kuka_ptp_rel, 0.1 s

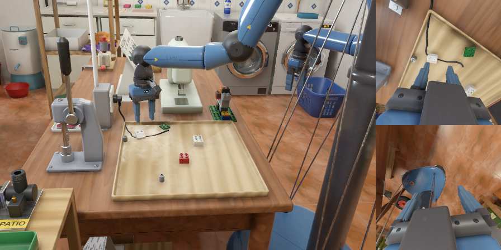R joints 2 -29 121 0 -91 -2, 253 -222 882, 0 0 -100, 0 -100 0, 94. L joints 33 15 70 0 -86 -51, 456 453 844, 0 -1 -100, -31 -95 1, 44. Torso joints 805. Base. Camera -458 1115 1353, 65 -63 -43, -68 -73 4

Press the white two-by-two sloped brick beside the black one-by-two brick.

L: PTP_REL {A1 0.34, A2 1.00, A3 -2.57, A4 -0.15, A5 1.38, A6 0.14}
